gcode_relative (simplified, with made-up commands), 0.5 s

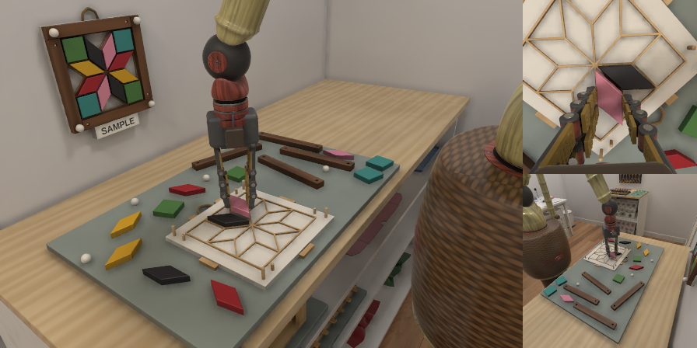R 510 190 70, 0 0 -100, 65 76 0, 32. Base. Camera 17 668 477, 59 -66 -46, -76 -65 -4

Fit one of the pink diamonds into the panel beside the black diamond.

G91 G1 X2.1 Y-1.3 Z-14.7 A0.0 B0.0 C0.0 S0.5
